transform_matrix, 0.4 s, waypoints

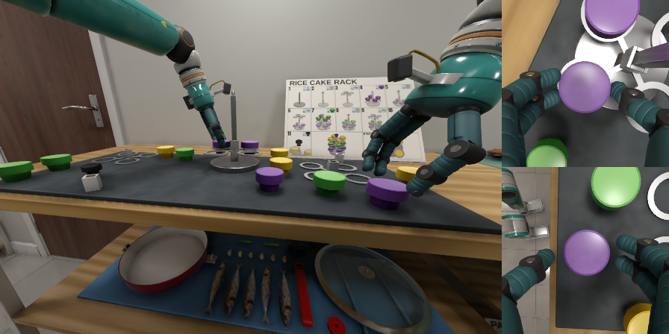R 397 -240 63, 6 35 -93, 99 -16 0, 61, tips 0 -40 146, 12 38 147, -12 38 147. L 671 25 73, 6 -35 -94, -99 -17 0, 47, tips 0 33 145, 12 -32 147, -12 -31 147. Camera 194 -10 143, 95 -10 -30, -11 -99 0
right matrix: 0.154 0.986 0.058 0.397 0.922 -0.165 0.351 -0.240 0.356 -0.001 -0.934 0.063; gripper: 0.061; thumb: 0.000 -0.040 0.146; index: 0.012 0.038 0.147; middle: -0.012 0.038 0.147
left matrix: 0.154 -0.986 0.062 0.671 -0.923 -0.166 -0.348 0.025 0.353 -0.003 -0.936 0.073; gripper: 0.047; thumb: 0.000 0.033 0.145; index: 0.012 -0.032 0.147; middle: -0.012 -0.031 0.147

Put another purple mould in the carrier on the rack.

right matrix: 0.154 0.986 0.059 0.397 0.922 -0.164 0.351 -0.239 0.356 0.000 -0.934 0.047; gripper: 0.046; thumb: 0.000 -0.032 0.146; index: 0.012 0.030 0.147; middle: -0.012 0.030 0.147
left matrix: 0.159 -0.985 0.071 0.664 -0.918 -0.174 -0.356 0.034 0.363 -0.009 -0.932 0.090; gripper: 0.060; thumb: 0.000 0.039 0.145; index: 0.012 -0.039 0.147; middle: -0.012 -0.038 0.147
